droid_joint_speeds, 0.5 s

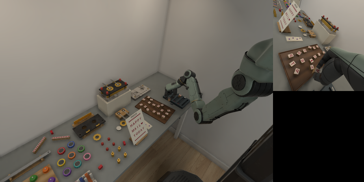R joints 34 18 97 35 -103 -63, 550 -179 116, -5 0 -100, 76 65 -4, 4, tips 19 39 148, 21 73 150, 8 52 78, -13 50 70. Torso joints 754. Base. Camera 3 678 931, 59 -52 -62, -62 -78 5

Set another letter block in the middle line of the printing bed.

[0.03, -0.08, 0.14, -0.40, 0.33, 0.92, 1.00, 0.000, 0.000, 0.000, 0.000, 0.000, 0.000, 0.000, 0.002, -0.002, 0.000, 0.002, -0.003, 0.000, 0.000, 0.000, 0.000]
